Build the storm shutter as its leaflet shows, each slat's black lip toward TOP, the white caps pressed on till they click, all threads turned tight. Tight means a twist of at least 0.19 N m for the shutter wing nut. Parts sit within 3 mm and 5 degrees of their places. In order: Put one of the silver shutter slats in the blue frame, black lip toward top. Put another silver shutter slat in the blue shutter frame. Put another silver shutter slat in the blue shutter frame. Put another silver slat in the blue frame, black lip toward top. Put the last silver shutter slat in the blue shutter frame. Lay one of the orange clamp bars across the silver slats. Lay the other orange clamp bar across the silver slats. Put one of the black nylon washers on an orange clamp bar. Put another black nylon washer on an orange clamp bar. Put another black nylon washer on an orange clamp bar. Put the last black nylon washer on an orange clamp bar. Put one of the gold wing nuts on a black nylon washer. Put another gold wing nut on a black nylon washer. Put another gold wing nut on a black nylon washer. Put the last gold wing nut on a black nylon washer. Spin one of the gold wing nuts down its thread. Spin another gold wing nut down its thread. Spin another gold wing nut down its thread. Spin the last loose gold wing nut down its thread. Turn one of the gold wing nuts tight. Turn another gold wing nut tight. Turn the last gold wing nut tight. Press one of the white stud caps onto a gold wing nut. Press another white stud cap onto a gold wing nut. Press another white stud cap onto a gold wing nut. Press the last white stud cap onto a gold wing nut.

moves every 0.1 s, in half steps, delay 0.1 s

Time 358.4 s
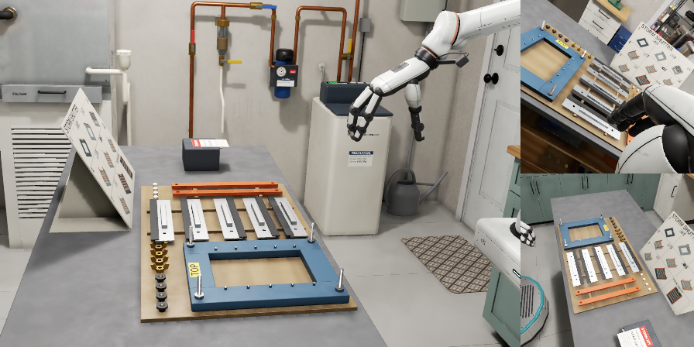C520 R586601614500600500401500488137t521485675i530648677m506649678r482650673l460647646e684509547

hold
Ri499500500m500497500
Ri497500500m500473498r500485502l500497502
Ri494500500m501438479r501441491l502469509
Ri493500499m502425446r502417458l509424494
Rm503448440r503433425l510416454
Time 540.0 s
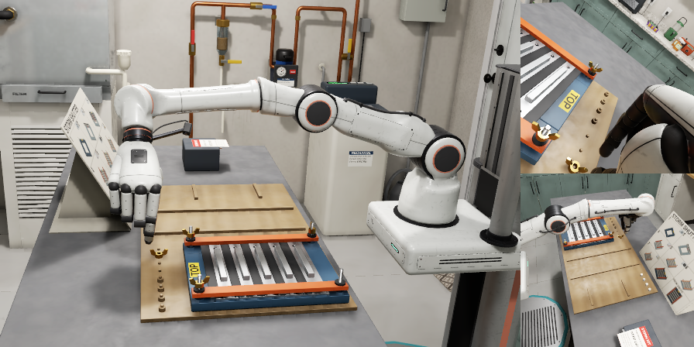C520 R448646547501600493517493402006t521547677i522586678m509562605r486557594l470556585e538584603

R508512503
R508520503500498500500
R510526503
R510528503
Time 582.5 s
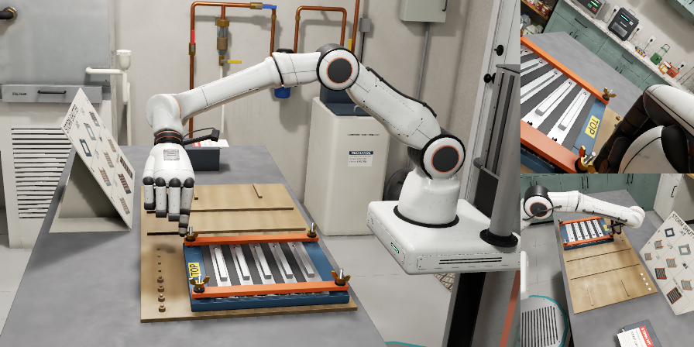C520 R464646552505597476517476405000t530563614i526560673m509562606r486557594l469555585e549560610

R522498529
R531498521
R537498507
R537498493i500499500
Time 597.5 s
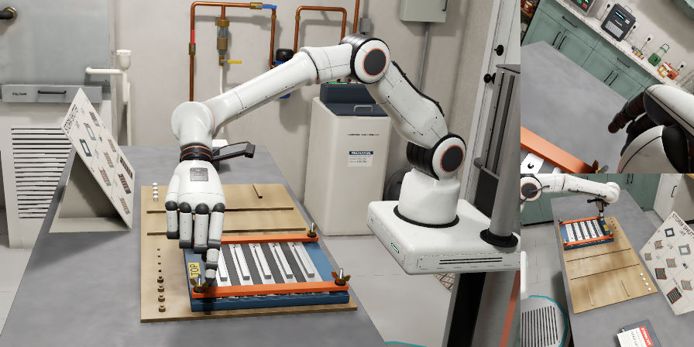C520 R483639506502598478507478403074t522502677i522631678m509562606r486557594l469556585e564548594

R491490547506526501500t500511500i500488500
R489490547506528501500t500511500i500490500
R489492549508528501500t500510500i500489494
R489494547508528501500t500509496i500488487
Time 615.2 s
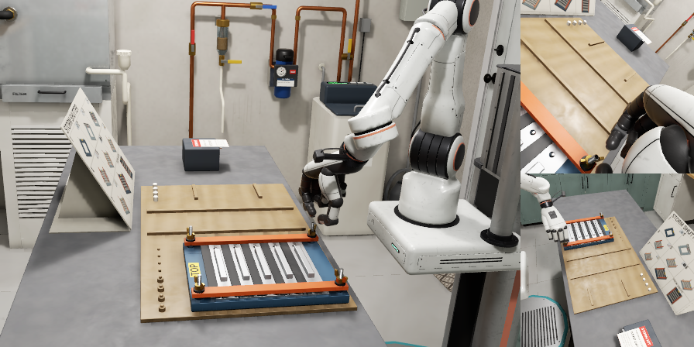C520 R542643567500600500457500590010t525545654i525589656m509562605r486557594l470556584e615524611

hold
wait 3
R498506502
R494512501
R492522501t500502499i501498499m500500499r500500499
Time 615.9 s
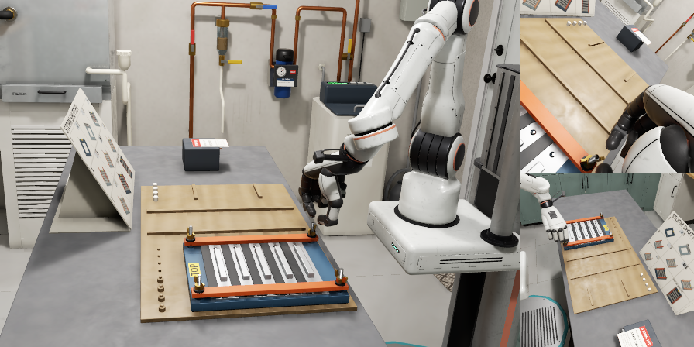C520 R542643567500600500457500590010t525545654i525589656m509562605r486557594l470556584e614524610

R492526501500504500500t499502500i500498500m500500501r500501500
R494526501500510500500t499504500i500496500r500500501
R498520502498520500500i500496501
R500512502498534500500t500501499i500498499m499500500r500500499
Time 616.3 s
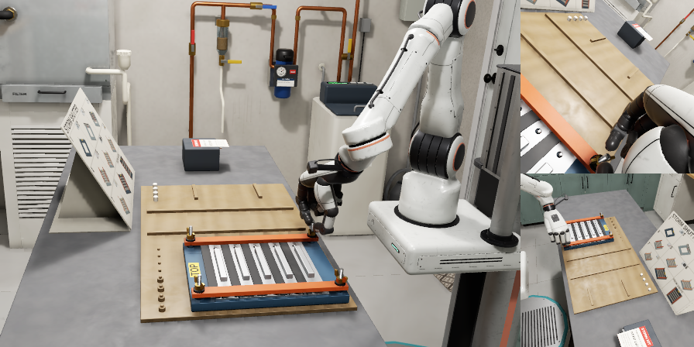C520 R540650567500600500462500592005t524548654i525586656m509562606r486557594l470556584e609525604

R500504500500544500500t501507497i501493497m500500496r500500496l501500497
R500500500500552500500t502512495i502489494m500499495r500500496l501501496
R498500500500554500500i502491496m500500495r500500496
R498500502500556500500t503509497i501494498m500500495r500500496l501501496
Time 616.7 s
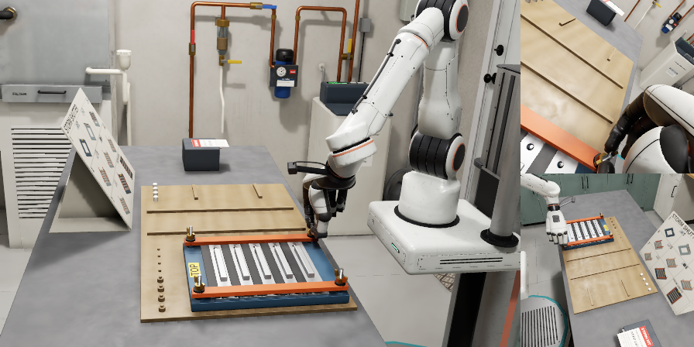C520 R540651566500600500496500600002t522549654i526582655m509561601r486557590l470556581e602528598

R500500502498556500500t503507497m500500495r500500496
R500500502498556498500i500496498m500500496r500501496l500501497
R497500504500556498500t504505498i500497499m500500496r500501496l500501497
R497500504500556500500t505504498i500499499m500500496r499501496l500501497
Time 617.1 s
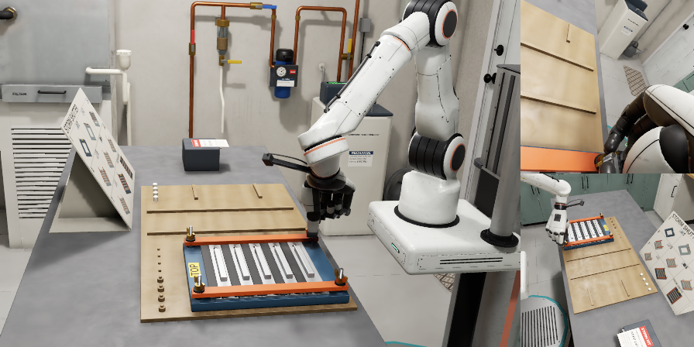C520 R540651566500600500533500595002t521549654i526582655m509561596r486557586l470557577e597530595

R497500504498556500500t506504499i500499500m500501496r499501496l500501497
R497500504498554500500t506504499i500498500r499502498
R497500504498550500500m500502499r500502499
R497500504498538500500m500501501
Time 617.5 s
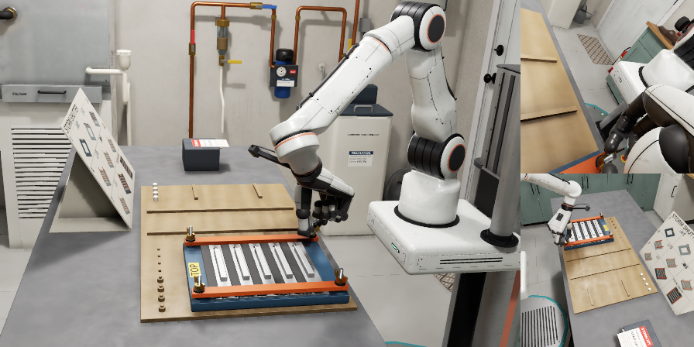C520 R539651566500600500571500570003t517549654i526583656m509562591r486559581l469559574e589533595

R497500504498524500500r500501501l501499501
R497500504500512500500i500498500m500500502l501499502
Ri500499500m500499502r500500502
Rt509503500m500499503r500499502l500499502
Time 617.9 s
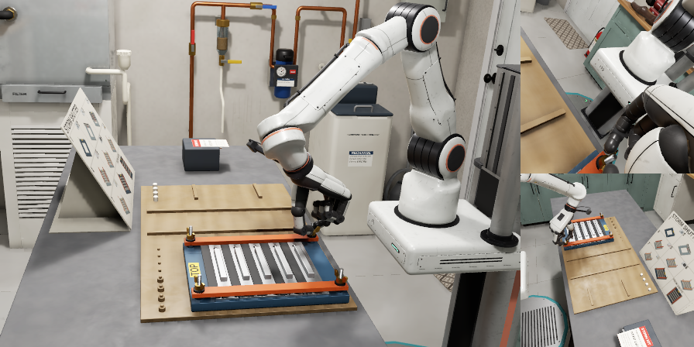C520 R539651566500600501581500559003t516549654i526583656m509563593r486560582l470558575e588533595

R497500504498502500500r500499502l500499502
R497500504498498500500t507503500m500500502
R499500504498482500500t507501500i499500500m500500504r500499503l501500502
R499500504500466500500t507498500i499503500m500500507r500498504l501499505
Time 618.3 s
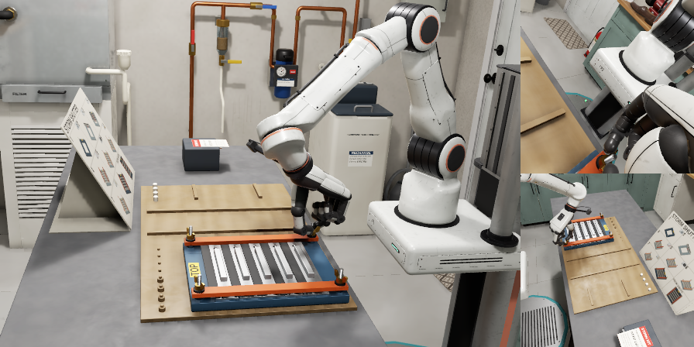C520 R539651566500600500579500561003t516549654i526583656m509562596r486559585l469557577e589533595

R502498502500458500500t506497500i499505501m500500503r500497505l501499506
R502494502500458500500t506498500i499504501m500500503r500498505l500499506
R501484504500474500500t505495500i499505500m500500503r500500503l500500503
R497476504500490500500t504495500r500501502l500500501
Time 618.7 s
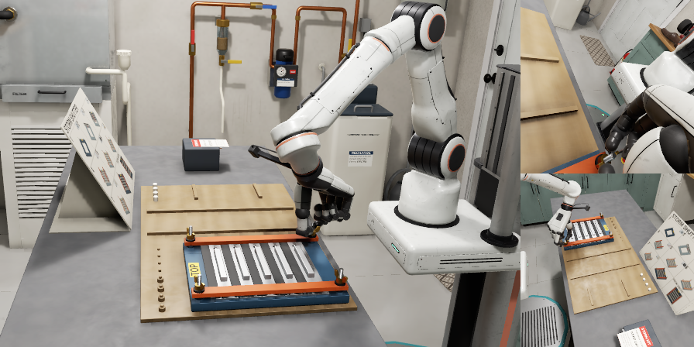C520 R540650566500600500559500580008t522546655i525587657m509562600r486556591l470556583e592532594

R486470512500494500500t504496500i500502500m500500503r500501502
R473468522500488500500
R450478540500478500500t499501500m500500502
R428494555502468500500t498502500
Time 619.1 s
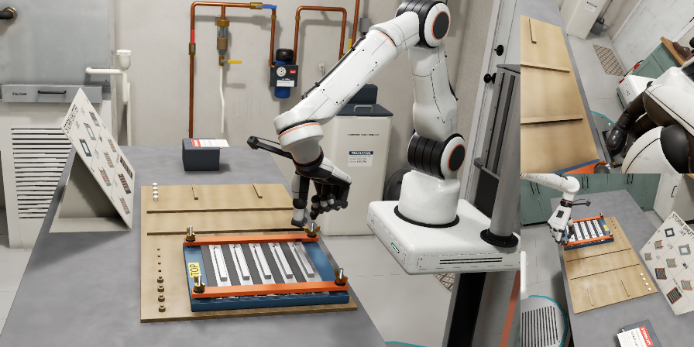C520 R536644568500600499552500585015t527541655i525591657m509562604r486557594l469556584e594531597

R417504563502462500500t498502500
R412506565502460502500
R410506566502460502500
R412506567502460502500
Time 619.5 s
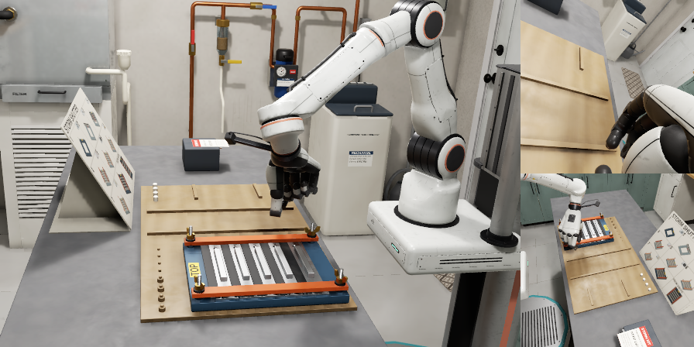C520 R516644582501600499524500597013t525543655i525591657m509562605r486557594l469556584e590531600

R410506568501458504500
R410506568501460504500
R410506568501460504500
R412506565499460504500
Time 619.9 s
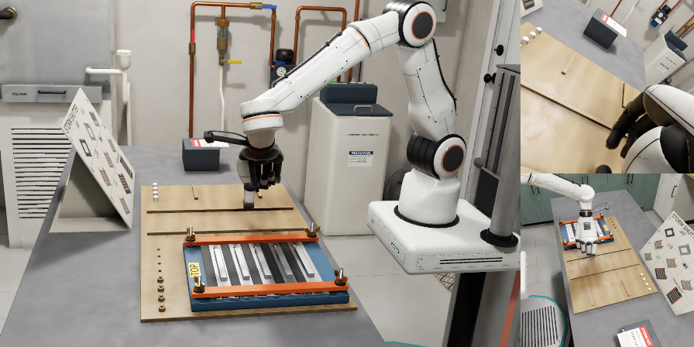C520 R496646597502600500493500600013t525543655i525591657m509562605r486557594l469556584e586532604

R412506567499458504500
R412504567501458504500
R410504566501460504500
R412506565501460504500
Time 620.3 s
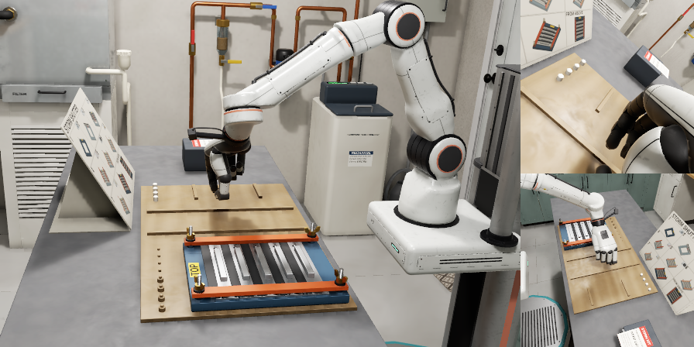C520 R476648611502600499462501593013t525543655i525591657m509562605r486557594l469556584e580534609

R410506566501460504500
R412506565499460506500
R412504565499460506500
R412504565499460506500
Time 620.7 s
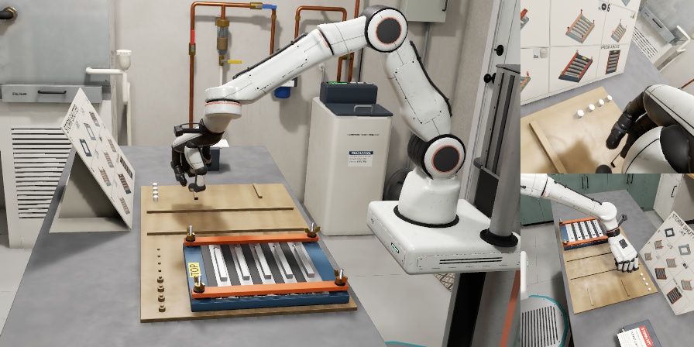C520 R459650624502600500439502579013t525543655i525591657m509562605r486557594l469556584e574537613

R421508558499466504500
R435512549501472504500
R457512530501482506500
R480510515499490506500
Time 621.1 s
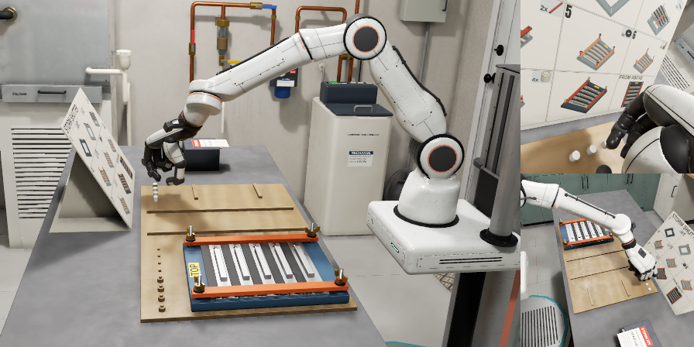C520 R441652636503600500420502560013t525543655i525591657m509562605r486557594l469556584e565543620

hold
R500500502
hold
hold
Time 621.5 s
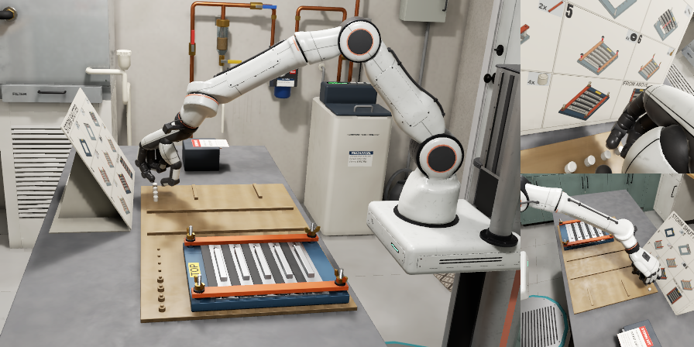C520 R439653638501600500418501557013t525543655i525591657m509562605r486557594l469556584e563544621

hold
hold
R503498496
hold
hold
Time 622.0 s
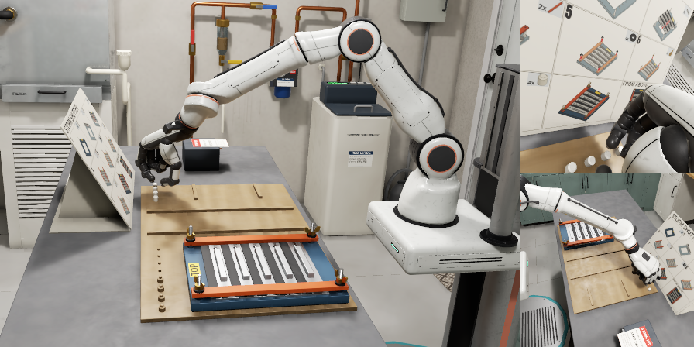C520 R438653638500600500418500557013t525543655i525591657m509562605r486557594l469556584e564544621

hold
R500504500
R498510500
R496518499
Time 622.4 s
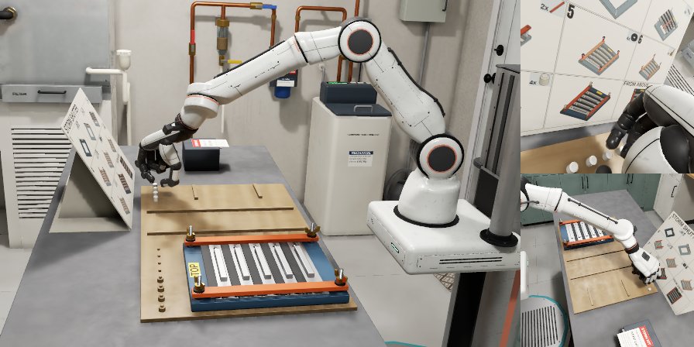C520 R438655638500600500418500557013t525543655i525591657m509562605r486557594l469556584e563545621

R494522499
R496526499
R498524498
R500518498
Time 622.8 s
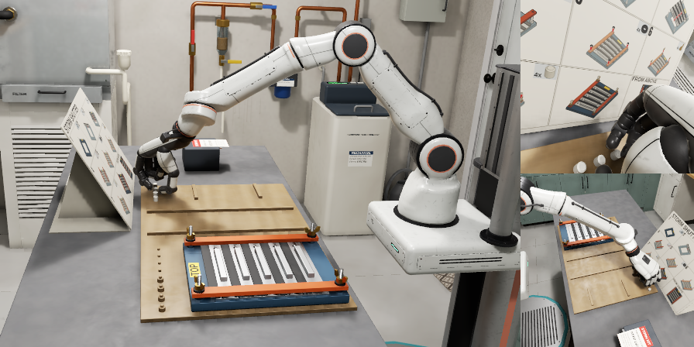C520 R437660638500600500418500557013t525543655i525591657m509562605r486557594l469556584e561547621

R500514500
R502510502
R502506500
hold
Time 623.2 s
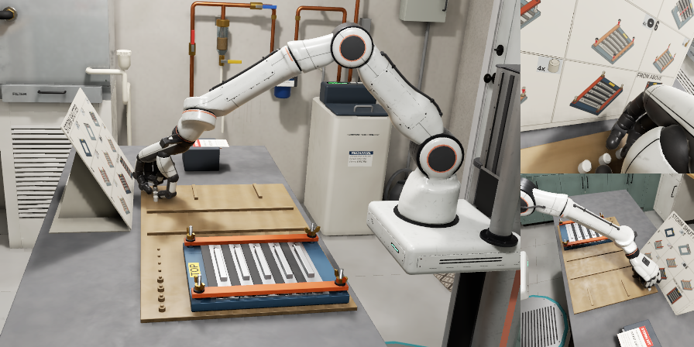C520 R437662637500600500418500557012t525543655i525590656m509562605r486557594l469556584e559548621

hold
Rt500502500i500498501
Rt500504500i500496501
hold
Rt500504500i500496501
